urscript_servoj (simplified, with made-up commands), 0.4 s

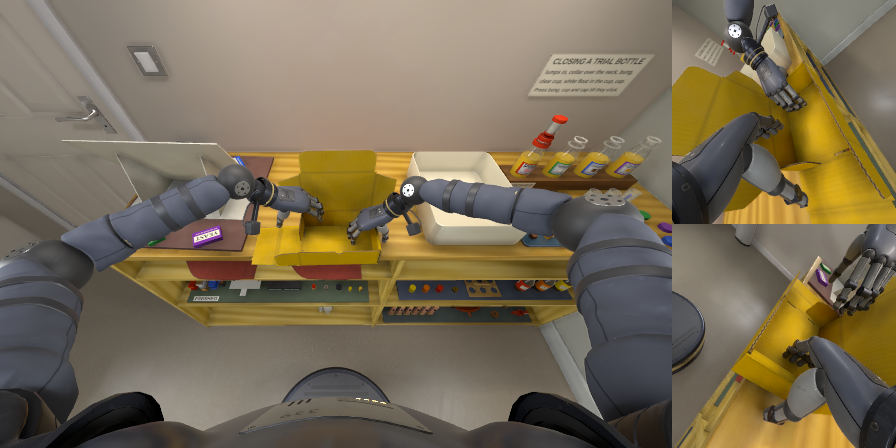R joints 76 34 -103 79 114 -45 -62, 535 -103 859, 2 -4 -100, -1 100 -4, 81, tips 14 -2 124, 21 95 125, 4 95 125, -13 96 122, -28 96 107. L joints 60 44 -71 100 78 -51 -33, 541 103 947, 22 0 -98, -21 98 -4, 96, tips 15 12 123, 21 -106 124, 4 -106 126, -13 -105 122, -28 -103 103. Torso joints 754. Base. Head 0 52. Camera 121 -1 1460, 62 0 -78, 0 -100 0
right: servoj([1.3209, 0.5979, -1.7999, 1.3750, 1.9918, -0.7842, -1.0796])
right: rq_move(39)
right: set_thumb([0.014, -0.002, 0.124])
right: set_index([0.021, 0.095, 0.125])
right: set_middle([0.004, 0.095, 0.125])
right: set_ring([-0.013, 0.096, 0.122])
right: set_little([-0.028, 0.096, 0.107])
left: servoj([1.0479, 0.7707, -1.2367, 1.7467, 1.3652, -0.8894, -0.5783])
left: rq_move(0)
left: set_thumb([0.015, 0.012, 0.123])
left: set_index([0.021, -0.106, 0.124])
left: set_middle([0.004, -0.106, 0.126])
left: set_ring([-0.013, -0.105, 0.122])
left: set_little([-0.028, -0.103, 0.103])
set_torso([0.754])
set_base([0.000, 0.000, 0.0000])
set_head([0.0003, 0.9016])

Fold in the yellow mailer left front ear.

right: servoj([1.3189, 0.5650, -1.8269, 1.3434, 1.9700, -0.7900, -1.0539])
right: rq_move(18)
right: set_thumb([0.015, -0.002, 0.125])
right: set_middle([0.001, 0.110, 0.125])
right: set_little([-0.028, 0.096, 0.106])
left: servoj([0.9955, 0.8374, -1.2346, 1.9037, 1.1107, -0.8863, -0.1475])
left: rq_move(55)
left: set_thumb([0.015, -0.005, 0.125])
left: set_index([0.021, -0.089, 0.126])
left: set_middle([0.004, -0.094, 0.126])
left: set_ring([-0.012, -0.095, 0.122])
left: set_little([-0.027, -0.096, 0.107])
set_base([0.000, 0.000, -0.0001])
set_head([0.0017, 0.9011])
